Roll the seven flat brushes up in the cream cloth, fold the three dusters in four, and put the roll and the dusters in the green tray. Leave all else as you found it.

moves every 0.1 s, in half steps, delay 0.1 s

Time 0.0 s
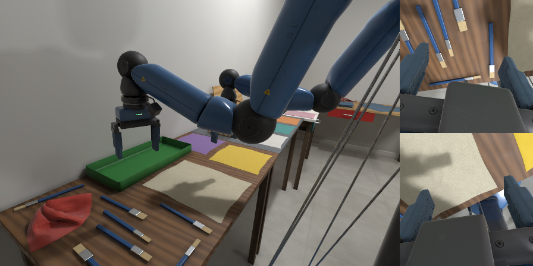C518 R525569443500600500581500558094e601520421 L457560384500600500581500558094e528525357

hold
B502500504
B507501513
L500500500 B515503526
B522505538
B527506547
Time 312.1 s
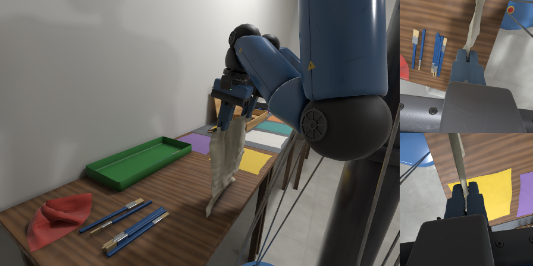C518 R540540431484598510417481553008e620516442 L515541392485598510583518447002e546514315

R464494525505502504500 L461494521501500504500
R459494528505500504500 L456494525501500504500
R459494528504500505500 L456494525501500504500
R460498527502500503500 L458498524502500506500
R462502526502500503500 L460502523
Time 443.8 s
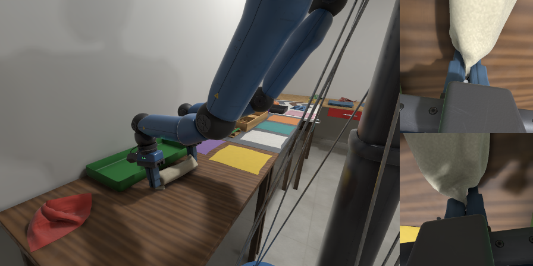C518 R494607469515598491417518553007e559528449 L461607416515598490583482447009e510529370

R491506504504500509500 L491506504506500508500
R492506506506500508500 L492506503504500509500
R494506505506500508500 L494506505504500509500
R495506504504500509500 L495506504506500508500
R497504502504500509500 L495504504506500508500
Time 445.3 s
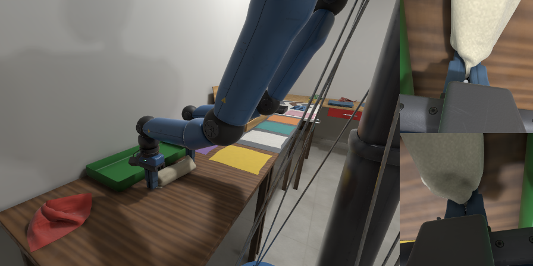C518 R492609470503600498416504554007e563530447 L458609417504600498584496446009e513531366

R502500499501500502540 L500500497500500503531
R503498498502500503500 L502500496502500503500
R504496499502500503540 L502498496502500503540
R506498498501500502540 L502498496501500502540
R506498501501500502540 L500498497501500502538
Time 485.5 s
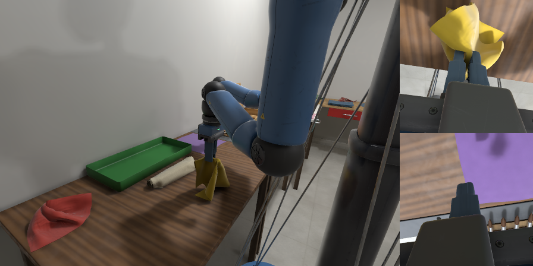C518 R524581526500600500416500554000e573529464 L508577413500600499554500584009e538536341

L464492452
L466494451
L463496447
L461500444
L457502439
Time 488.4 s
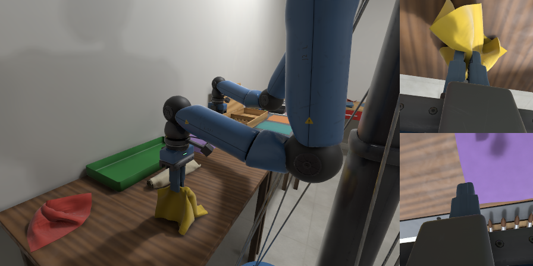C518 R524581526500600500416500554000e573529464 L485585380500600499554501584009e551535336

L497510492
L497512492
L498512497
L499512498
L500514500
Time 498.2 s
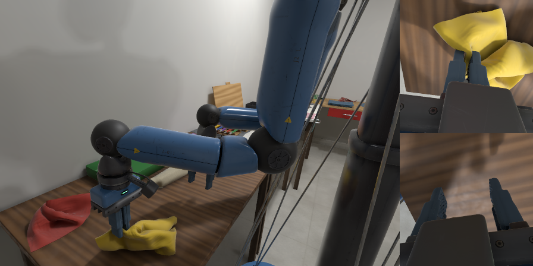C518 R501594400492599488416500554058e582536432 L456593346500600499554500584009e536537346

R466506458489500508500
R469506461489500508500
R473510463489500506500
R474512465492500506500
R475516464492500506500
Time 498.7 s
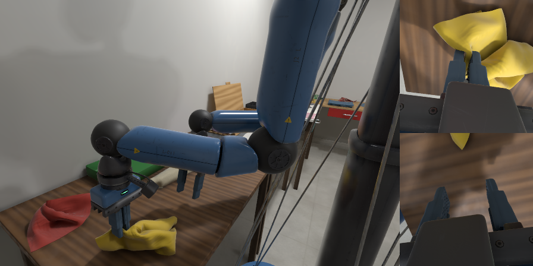C518 R491597388485596478416500555050e574534429 L456593346500600499554500584009e536537346

R475518464492500506500
R478518467492500506500
R481518472492500503500
R484514479494500502500
R490508487495500504500
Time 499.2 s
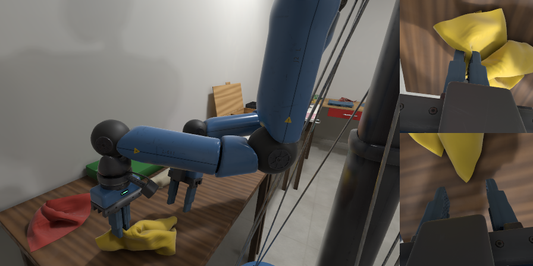C518 R485602380482594471416500555050e569532426 L456593346500600500554500584009e536537346

R495502494
hold
R500500500
hold
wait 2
R499504498
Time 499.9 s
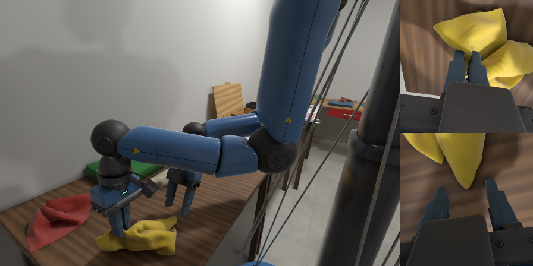C518 R485603379481593470416500555050e569532426 L456593346500600500554500584009e536537346

R498508494
R497512492
R496516491
R494520489
R493518490
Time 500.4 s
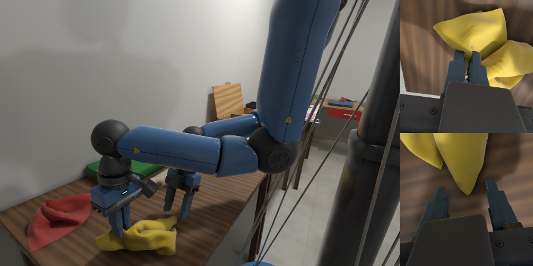C518 R483607377481593470416500555050e566531424 L456593346500600500554500584009e536537346

R495514494
R498510494
hold
R500500500
R501500502500500500483
hold
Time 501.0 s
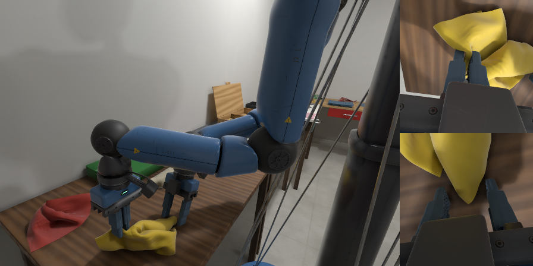C518 R483609375481593470416500555050e564530423 L456593346500600500554500584009e536537346

R500500500
hold
hold
hold
R500498500500500500483
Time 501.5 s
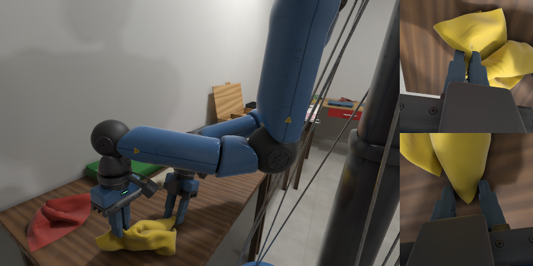C518 R483609375481593470416500555033e564530423 L456593346500600500554500584009e536537346

hold
R500500500
hold
hold
R500500500500500500492
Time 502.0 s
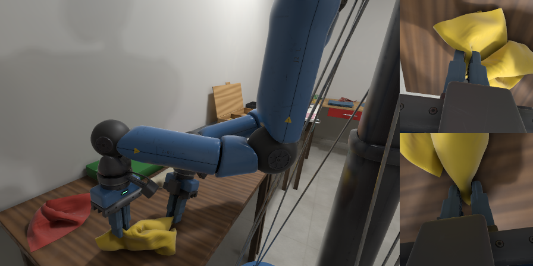C518 R483609375481593470416500555016e564530423 L456593346500600500554500584009e536537346

R500500500500500500492
hold
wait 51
R501494504 L501496502
R502486506502500499500 L500490503
R503480510503500498500 L500484503
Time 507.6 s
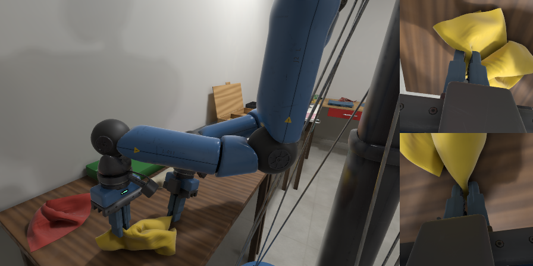C518 R483608376481594470416500555009e564530423 L456592346500600500554500584009e536537345

R502472513504500499500 L500480503
R503468518506500498500 L501476504
R504466519505500496500 L502474509
R505464524506500498500 L502472513501500502500
R507460532510500500500 L504470519502500503500
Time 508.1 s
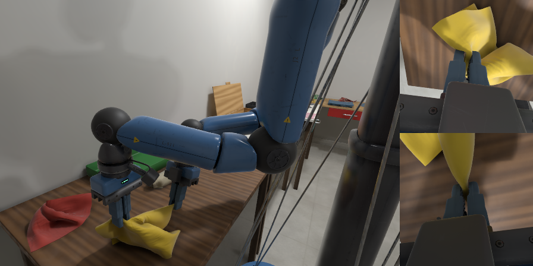C518 R484599381483595475416499555009e567532425 L456586348500600500554500584009e536537346

R508452541511500502500 L510464530504500505500
R511448549511500502500 L513460540505500506500
R513446555513500500500 L515458546505500506500
R516444558513500500500 L519458548505500506500
R516444558513500500500 L520460550505500506500
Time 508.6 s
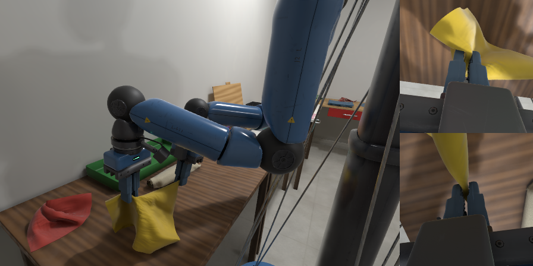C518 R487586393482597485416493554009e572533428 L459576357494600503554501584009e539537345

R516448558513502500500 L518462551505500506500
R513452555511502502500 L516466548505500506500
R515458551511500502500 L518470544505500506500
R515462546513500500500 L517476540504500505500
R513466545512502499500 L516480538504500505500
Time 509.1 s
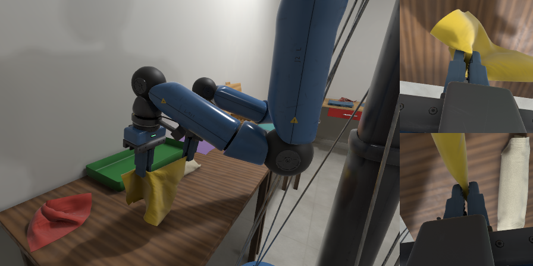C518 R491573408480598496417486554009e577535431 L464567371488599507554501584009e542536344

R515468546510502500500 L516480538504500505500
R515468546511502502500 L517480537504500505500
R515468544511502502500 L516484535504500505500
R514470542510502500500 L515486534504502505500
R513476538510500500500 L516486531505502504500
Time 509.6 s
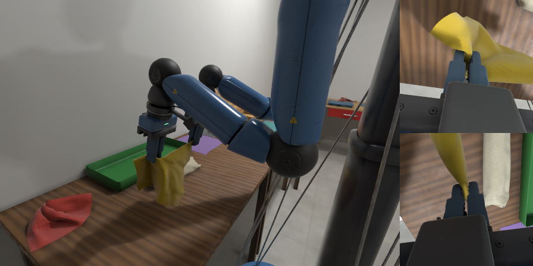C518 R496563422480598506418479554009e580535433 L469561382483598510554501584009e544536342

R511480532510500500500 L512488526505500504500
R507486522507502500500 L507492520502500503500
R504490515507502500500 L504496512502500503500
R502494506
R501498502503500500495 L501498502
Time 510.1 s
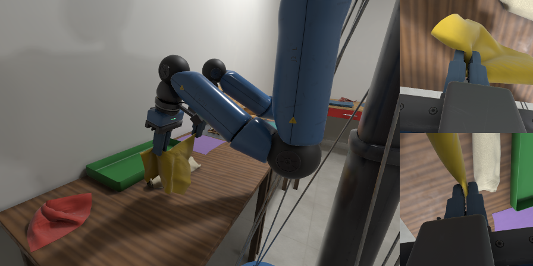C518 R497559427480597513418476553007e581535433 L471559386480597513554500584009e544536341

R500500500500500500500
R500500500
hold
hold
hold
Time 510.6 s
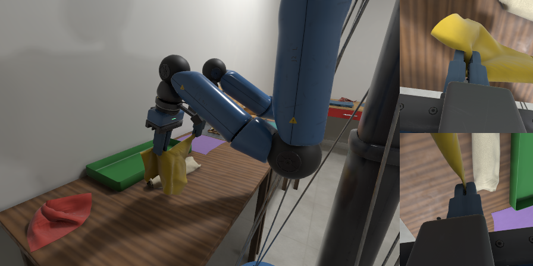C518 R497559427480597513418476553003e581535433 L471559386480597513554500584009e544536340

hold
hold
hold
hold
hold
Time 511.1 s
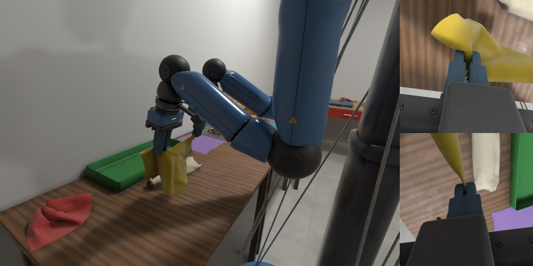C518 R497559427480597513418476553003e581535433 L471559386480597513554500584009e544536340

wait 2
R501502502 L504502499
R504506502 L509506498
R506510505499500498500 L514510499
R509514508 L522514499
R510518510499500498500 L527518500
R512520509498500497500 L528520501
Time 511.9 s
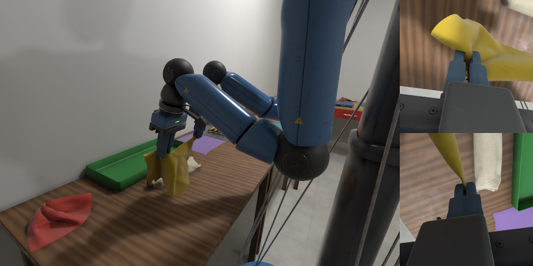C518 R498562429480597512418477553003e583536434 L474561386480597513554500584009e547536338

R512522509 L528522501
R511522512499500498500 L528524501
R511524512497500500500 L527524502
R510526510494500499500 L525524504
R508526511493498500500 L525526504
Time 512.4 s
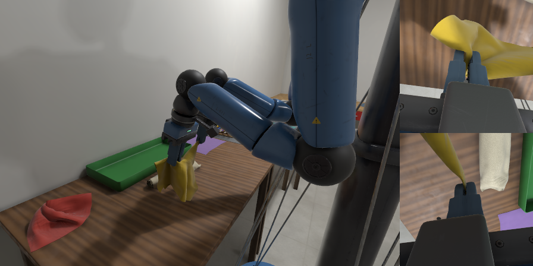C518 R502568431482598510418479553003e587536435 L482568387480597513554500584009e554534332

R510528513493498500500 L526528505501500502500
R512532513493500500500 L528532507
R511532512493500500500 L528532507
R511534512491498502500 L528534507
R511534514491498502500 L528534507
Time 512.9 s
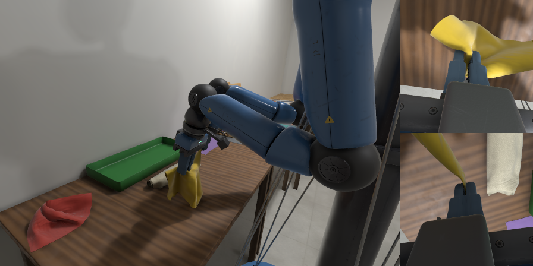C518 R504576434482598503418483554003e593537436 L489576388479597513554500584009e557532325

R511532514493498500500 L528534507501500502500
R510532513493498500500 L528532507
R511532512491500502500 L528532507
R512532513490500500500 L529534508501502502500
R511534514490500500500 L529536508
